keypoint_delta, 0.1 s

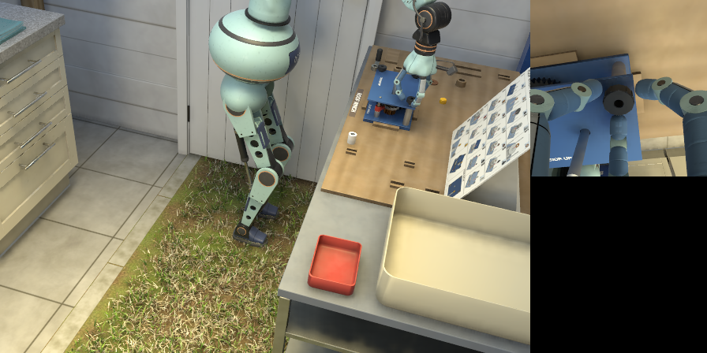R 501 800 1527, 0 100 0, -82 0 -57, 37, tips 0 -26 146, 23 14 147, -23 13 147. Base. Camera 1755, 5 59 80, 100 -8 0

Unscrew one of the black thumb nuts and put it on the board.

R500500500514500476486500524t500500500i500500500m499500500 B500500500
